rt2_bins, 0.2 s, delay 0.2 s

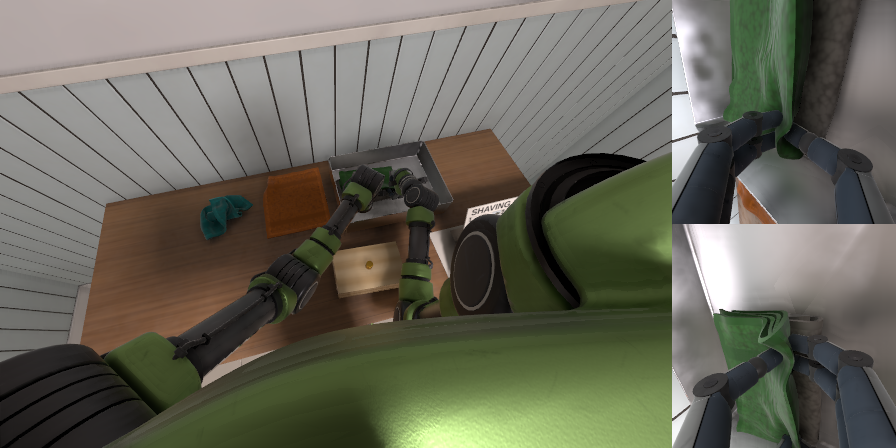R 527 -384 61, 44 -4 -89, -89 8 -45, 4, tips 0 -9 142, 12 11 145, -12 12 145. L 539 -235 60, 66 -6 -75, -75 6 -66, 0, tips 0 8 142, 12 -9 145, -12 -9 144. Base. Camera 91 -21 835, 41 -13 -90, -31 -95 0

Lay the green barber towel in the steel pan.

0 128 128 128 128 128 128 255 128 128 128 128 128 128 128 128 128 128 128 128 128 128 128 255 128 128 128 128 128 128 128 128 128 128 128 128
